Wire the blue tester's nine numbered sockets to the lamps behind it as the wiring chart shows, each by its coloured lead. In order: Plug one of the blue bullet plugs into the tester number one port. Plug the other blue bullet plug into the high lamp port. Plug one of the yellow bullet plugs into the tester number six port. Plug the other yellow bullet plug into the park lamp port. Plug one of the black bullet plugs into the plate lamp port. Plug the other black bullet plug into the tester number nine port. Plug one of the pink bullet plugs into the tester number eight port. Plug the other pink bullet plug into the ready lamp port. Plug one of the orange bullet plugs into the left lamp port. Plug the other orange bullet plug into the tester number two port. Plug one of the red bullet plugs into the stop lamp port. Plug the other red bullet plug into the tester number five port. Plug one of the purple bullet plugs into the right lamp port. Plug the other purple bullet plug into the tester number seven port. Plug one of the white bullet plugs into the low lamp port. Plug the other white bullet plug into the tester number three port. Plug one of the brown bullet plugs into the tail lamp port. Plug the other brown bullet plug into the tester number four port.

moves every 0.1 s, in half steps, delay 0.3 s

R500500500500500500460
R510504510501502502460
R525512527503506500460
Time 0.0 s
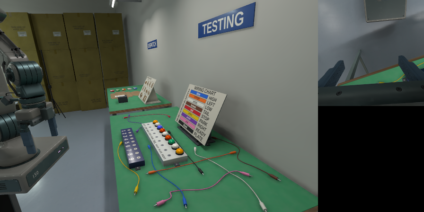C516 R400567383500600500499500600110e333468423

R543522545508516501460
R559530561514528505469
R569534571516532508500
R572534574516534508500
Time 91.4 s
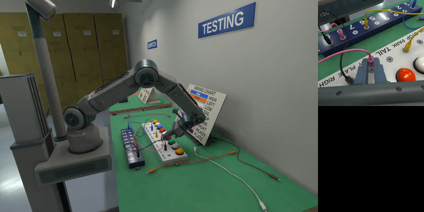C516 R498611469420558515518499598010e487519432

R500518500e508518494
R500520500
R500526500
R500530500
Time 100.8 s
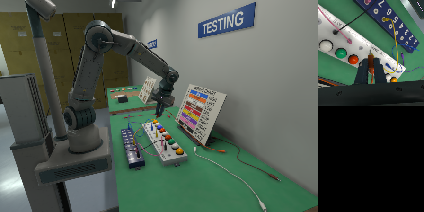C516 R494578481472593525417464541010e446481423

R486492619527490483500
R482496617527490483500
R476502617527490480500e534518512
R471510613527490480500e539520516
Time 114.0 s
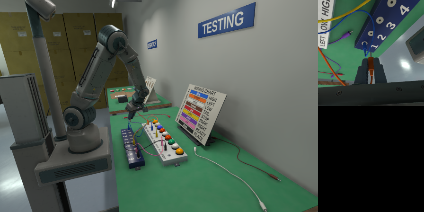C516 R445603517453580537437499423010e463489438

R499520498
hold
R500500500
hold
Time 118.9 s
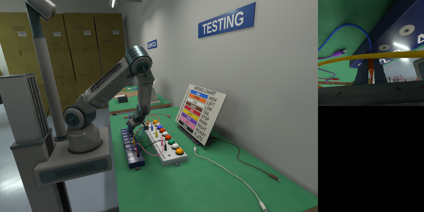C516 R444619517451577541438501422013e478505438

R505490496
R515472487
R528446477
R537422470498502501500
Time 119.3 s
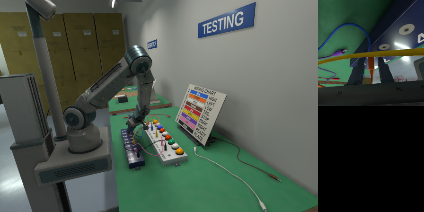C516 R444619517451577541437502422027e478504437

R536408478498506501500
R525404504500510500500
R508420541499514498500e440448517
R490450582497516500500e471466551
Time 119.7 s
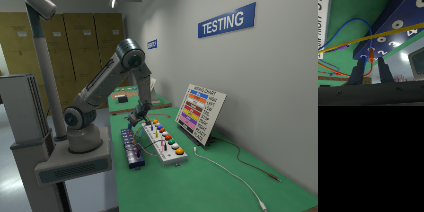C516 R451603511452577542436502423027e466493428

R475476608497516500500e497488570
R470492611500514500500e508502576
R467498611500514500500
R468500612500516500500
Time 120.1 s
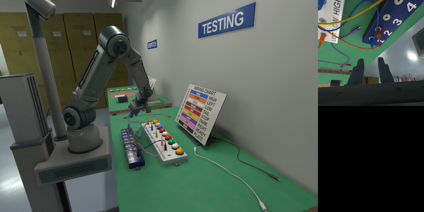C516 R450591526457578545428501431027e458485437

R468502612500516500500
R469502610500516500500
R469502610499516498500
R467500611500516497500
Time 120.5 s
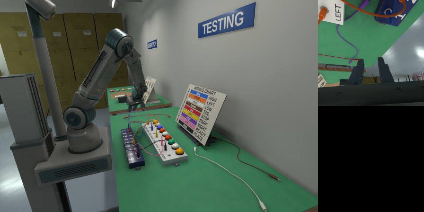C516 R444591547462579549422500438027e460487455

R466500609502516499500
R469502610502516499500
R471504609502516499500
R469506610501516502500
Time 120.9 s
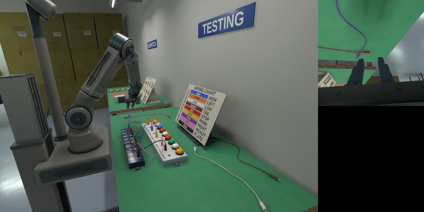C516 R437591570468579552415501447027e455489474

R471516609501516502500
R473530605502516499500
R473544599502516499500
R478558591503516500500
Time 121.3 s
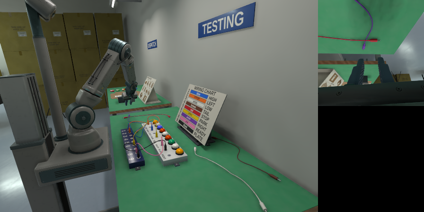C516 R430593596474578556409500458027e447494493

R482570580503514500500
R487574567503512500500
R491566549503510500500
R496554532503508500500
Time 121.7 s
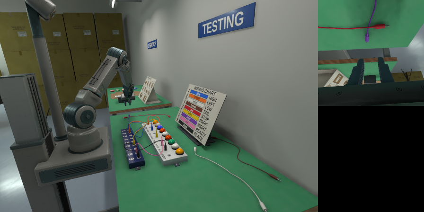C516 R424605616480578560405500468027e439505511

R499534518
R500516507
hold
hold
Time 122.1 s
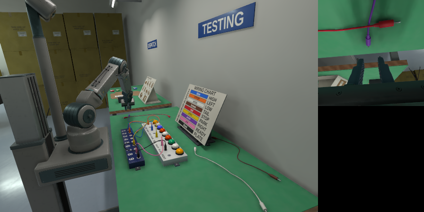C516 R423615624483577562404500474027e437515520

hold
R499498496498494497500
R498498491495488494500
R497498490491480492500
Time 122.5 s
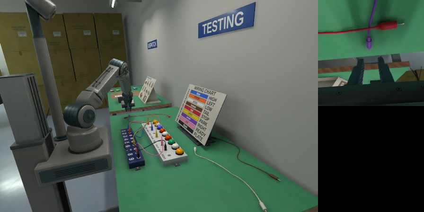C516 R423616625483577562404500474027e437516520

R497500490489472488500e485498506
R497500490489468488500
R497498490489466488500
R499500488490466490500
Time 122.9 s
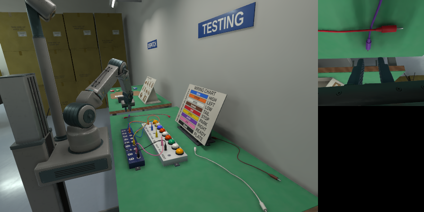C516 R422616623479582554410505457027e435515521

R497500490490464490500
R496500491491464492500
R496498491491464494500
R497500490491464494500
